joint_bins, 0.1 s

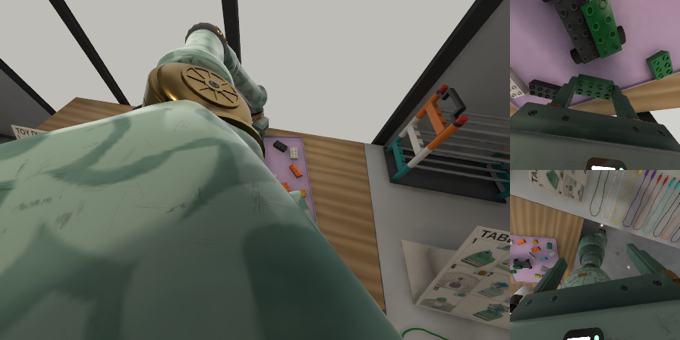R joints 128 34 -97 105 -98 116 -148, 391 -130 521, -1 0 -100, 0 -100 0, 110. L joints 60 82 -115 66 128 -42 19, 240 661 62, 1 1 -100, -60 80 0, 62. Torso joints 420. Base. Head 73 55. Camera 61 69 687, 17 55 -82, 96 -29 0

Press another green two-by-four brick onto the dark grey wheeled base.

128 128 128 128 128 128 128 255 129 135 132 141 117 125 112 119 128 128 128 128 128 128
